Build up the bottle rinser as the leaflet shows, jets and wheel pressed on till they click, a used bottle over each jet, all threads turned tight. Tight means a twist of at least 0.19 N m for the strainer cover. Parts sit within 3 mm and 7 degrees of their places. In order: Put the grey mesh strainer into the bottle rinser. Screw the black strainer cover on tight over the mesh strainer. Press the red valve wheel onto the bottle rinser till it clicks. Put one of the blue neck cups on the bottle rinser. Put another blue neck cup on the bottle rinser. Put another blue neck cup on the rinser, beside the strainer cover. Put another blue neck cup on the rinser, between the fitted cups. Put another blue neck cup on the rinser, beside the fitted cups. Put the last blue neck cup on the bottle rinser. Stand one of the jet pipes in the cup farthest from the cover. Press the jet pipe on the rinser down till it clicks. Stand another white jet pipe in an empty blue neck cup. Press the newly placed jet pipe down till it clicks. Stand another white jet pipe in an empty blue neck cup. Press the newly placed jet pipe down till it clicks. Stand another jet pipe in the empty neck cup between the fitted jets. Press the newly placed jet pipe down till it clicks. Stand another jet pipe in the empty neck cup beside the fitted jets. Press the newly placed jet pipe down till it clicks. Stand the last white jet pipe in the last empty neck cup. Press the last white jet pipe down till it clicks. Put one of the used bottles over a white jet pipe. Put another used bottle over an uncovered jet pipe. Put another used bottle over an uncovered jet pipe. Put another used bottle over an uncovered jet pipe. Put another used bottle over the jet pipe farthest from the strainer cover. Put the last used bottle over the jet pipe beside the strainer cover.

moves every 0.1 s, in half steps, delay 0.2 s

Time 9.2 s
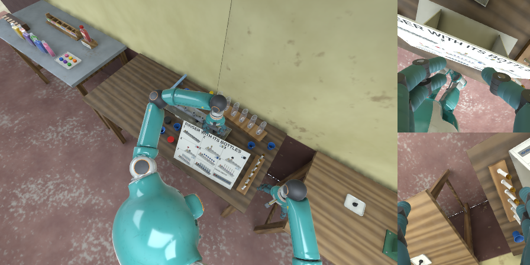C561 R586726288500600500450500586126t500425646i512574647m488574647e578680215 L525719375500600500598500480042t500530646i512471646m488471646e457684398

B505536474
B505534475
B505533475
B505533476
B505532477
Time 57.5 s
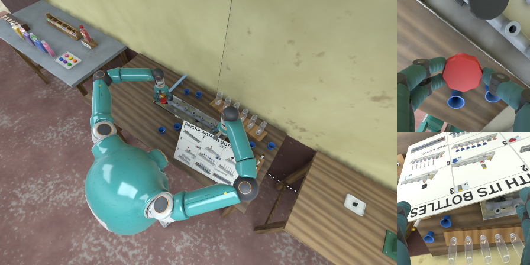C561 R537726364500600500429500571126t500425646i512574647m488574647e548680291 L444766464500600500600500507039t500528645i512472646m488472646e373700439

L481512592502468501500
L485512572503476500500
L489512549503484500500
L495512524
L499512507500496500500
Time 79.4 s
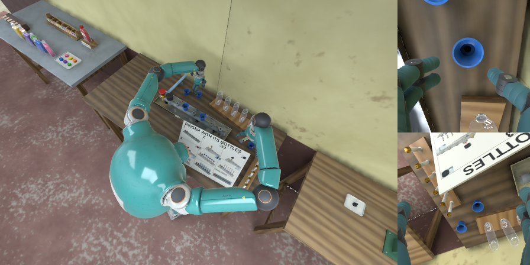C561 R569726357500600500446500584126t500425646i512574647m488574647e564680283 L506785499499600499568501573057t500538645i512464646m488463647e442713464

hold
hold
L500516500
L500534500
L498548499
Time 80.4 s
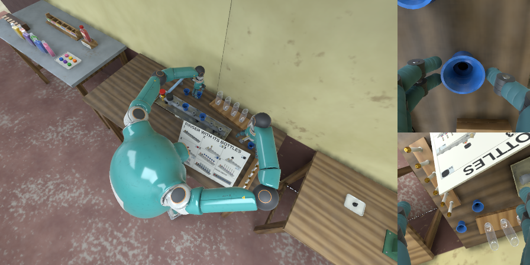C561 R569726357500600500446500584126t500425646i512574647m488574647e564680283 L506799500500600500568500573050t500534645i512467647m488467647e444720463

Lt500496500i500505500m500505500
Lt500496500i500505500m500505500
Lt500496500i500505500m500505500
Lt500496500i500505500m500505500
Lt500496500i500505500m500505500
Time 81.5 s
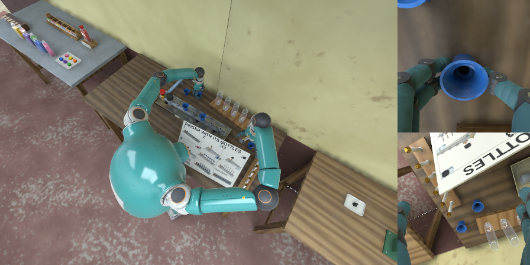C561 R569726357500600500446500584126t500425646i512574647m488574647e564680283 L506800500500600500568500573031t500526645i512478647m488479647e444721462

L478450478i500505499m500505499
L459444463t500494499
L445446451m500506498
L435450443t500493498i500507498m500507498
L433454440t500492498i500508498
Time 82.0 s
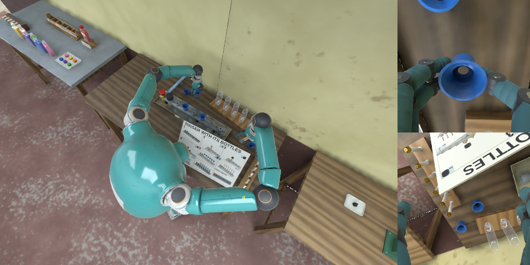C561 R569726357500600500446500584126t500425646i512574647m488574647e564680283 L500789494501600501568499573029t500524645i512478646m488478647e430711465

L433454440t500490497m500508497
L435456441
L433458440i500509498m500509498
L433468440
L437482444
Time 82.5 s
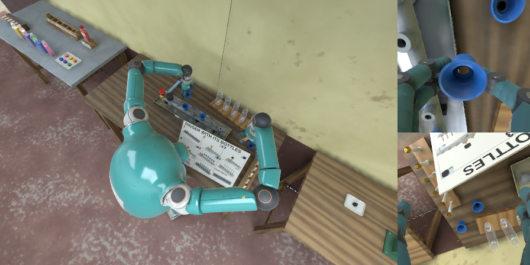C561 R569726357500600500446500584126t500425646i512574647m488574647e564680283 L482777478501600501568499573028t500524645i512478646m488479646e408699463

L453502458
L472516473t500493498i500506498m500506498
L487520486
L496514495
L500508500i500507498
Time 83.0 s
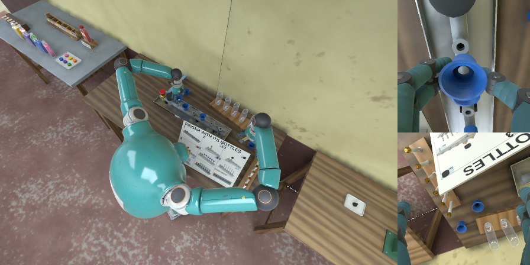C561 R569726357500600500446500584126t500425646i512574647m488574647e564680283 L470775467501600500568499573029t500524645i512478647m488479647e398694460

hold
hold
hold
L490514513498500503500
L481526522497500505500
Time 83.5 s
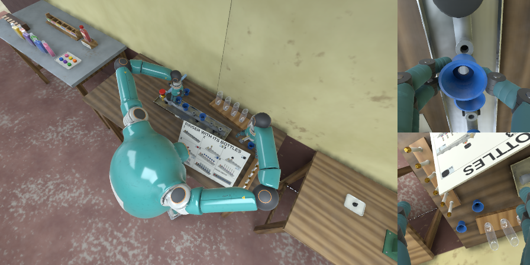C561 R569726357500600500446500584126t500425646i512574647m488574647e564680283 L470777467501600500568500573029t500524645i512478647m488479647e398695460

L486526517
L496516507
L499512502
L498514499
L500518500
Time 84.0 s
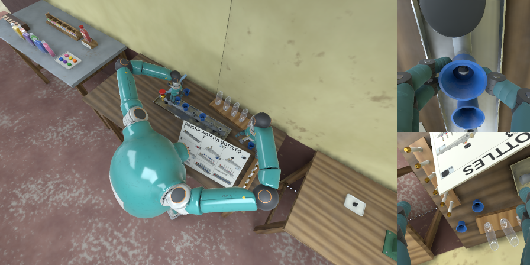C561 R569726357500600500446500584126t500425646i512574647m488574647e564680283 L467782470498600499568502573029t500524645i512478647m488479647e399696460

L500518500
L500512500
hold
hold
L500498500t500495499i500505499m500504499
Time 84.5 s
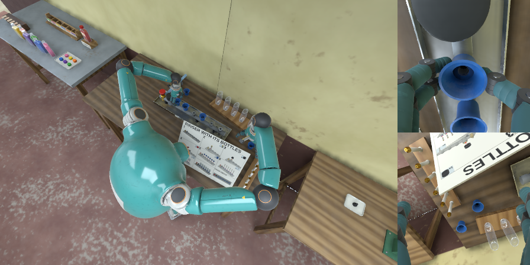C561 R569726357500600500446500584126t500425646i512574647m488574647e564680283 L467786470498600499568502573029t500524645i512478647m488479647e400698461

L500496500t500498500i500502500m500502500
L500494500t500501500i500499500m500499500
Lt500502500i500498500m500498500
L500496500t500503500i500497500m500497500
L500494500t500504500i500496500m500496500
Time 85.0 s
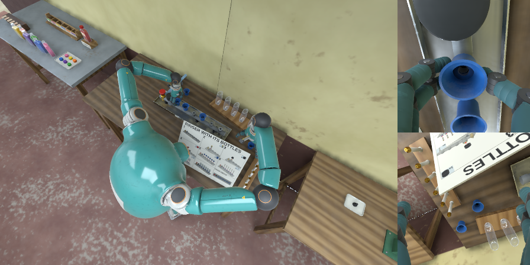C561 R569726357500600500446500584126t500425646i512574647m488574647e564680283 L467785470498600499568502573032t500526645i512477647m488477647e399697461

L500494500t500512500i500488500m500487500
L500492500t500502500i500496500m500495500
L500476500t500507500i500491499m500490499
L501456503
L507436516t500505500
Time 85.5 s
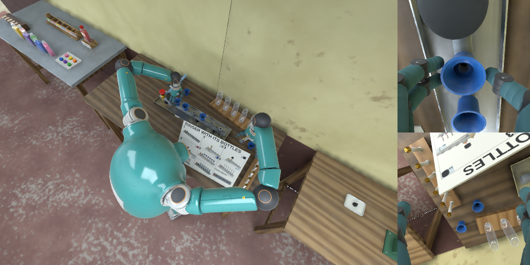C561 R569726357500600500446500584126t500425646i512574647m488574647e564680283 L467782470498600499568502573048t500533646i512468647m488468647e399696460

L515426536
L527450567i500499500e523496508
L536486591500500500500
L540522598501500498500
L538548592
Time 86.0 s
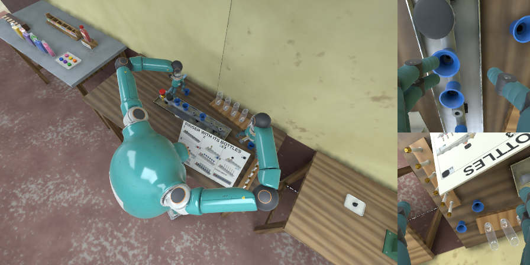C561 R569726357500600500446500584126t500425646i512574647m488574647e564680283 L472769483499600499568502573058t500538645i512463646m488463646e403695461

L535562586
L531564577503500499500
L523556558
L514544540
L507526520
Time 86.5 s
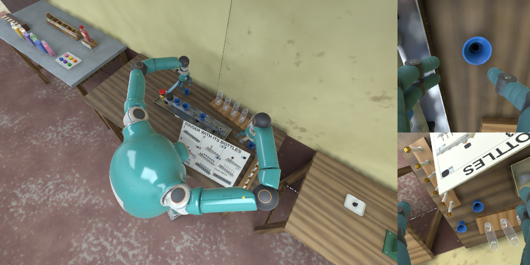C561 R569726357500600500446500584126t500425646i512574647m488574647e564680283 L480783504499600499568501573058t500538645i512463646m488463646e420707465

L502510505
L500502500
hold
L500504500
L502516501501500498500
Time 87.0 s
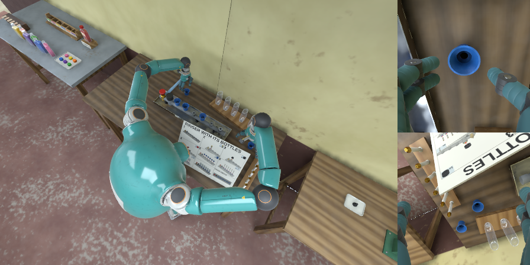C561 R569726357500600500446500584126t500425646i512574647m488574647e564680283 L481786507499600500568501573058t500538645i512463646m488463646e422709465

L502532501
L499546502
L499552502t500496500i500504500m500504500
L502548501501500498500t500495500i500505500m500505500
L502538501t500495500
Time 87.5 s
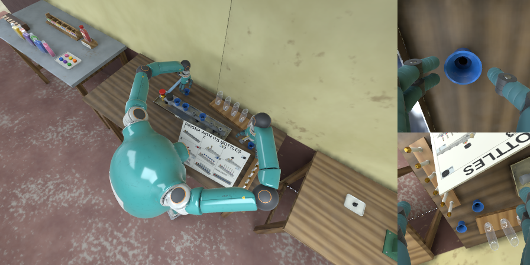C561 R569726357500600500446500584126t500425646i512574647m488574647e564680283 L481795507500600500568500573057t500537646i512464646m488463646e423714466

L500522500t500495500i500505500m500505500
Lt500495500i500505500m500505500
L500500500t500495500i500505500m500505500
Lt500495500i500505500m500505500
Lt500495500i500505500m500505500
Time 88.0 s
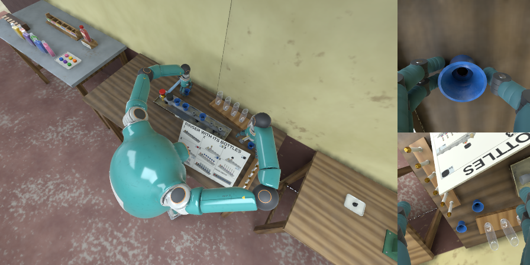C561 R569726357500600500446500584126t500425646i512574647m488574647e564680283 L481800507501600500568499573042t500530646i512471646m488471646e424716465

Lt500495500i500504500m500505500
Lt500495500i500504500m500504500
Lt500495500i500504500m500504500
Lt500499500i500500501m500500501
Lt500496498i500503499m500503499
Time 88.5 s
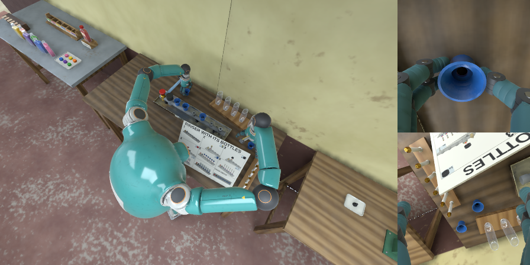C561 R569726357500600500446500584126t500425646i512574647m488574647e564680283 L482800507501600501568499573031t500524646i512476647m488476647e424716465

L500498500t500492497i500506498m500506498
L500482496t500489496i500509497m500509497
L503464490
L509448468
L516444443t500490497i500508498m500508498
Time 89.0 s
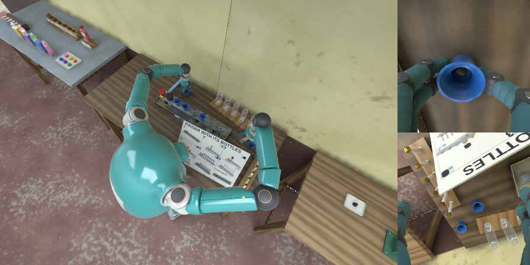C561 R569726357500600500446500584126t500425646i512574647m488574647e564680283 L482796506501600501568499573028t500522645i512477646m488477646e423714465

L524444424
L526448416
L527448414e492468498
L526450412499500502500e499470497
L527454410e505476498
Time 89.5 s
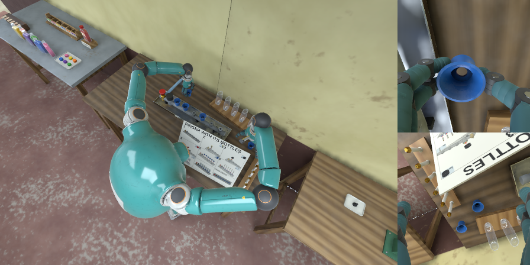C561 R569726357500600500446500584126t500425646i512574647m488574647e564680283 L488782487501600501568499573028t500522645i512477646m488477646e418705465

L528458408
L527470405
L530480405
L529496406
L527506414
